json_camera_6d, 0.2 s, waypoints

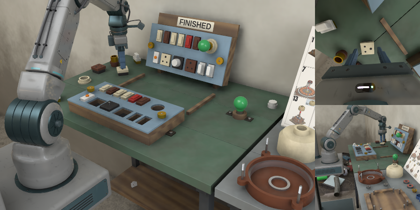R -143 -171 1436, 4 88 47, 20 45 -87, 59. Camera 565, -4 -88 -47
{"arm": {"position": [-0.143, -0.171, 1.436], "rotation": [0.979, -0.129, 0.157, 0.199, 0.450, -0.871], "gripper": 0.059}}

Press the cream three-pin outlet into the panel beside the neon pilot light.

{"arm": {"position": [-0.143, -0.168, 1.438], "rotation": [0.979, -0.130, 0.157, 0.199, 0.450, -0.870], "gripper": 0.059}}
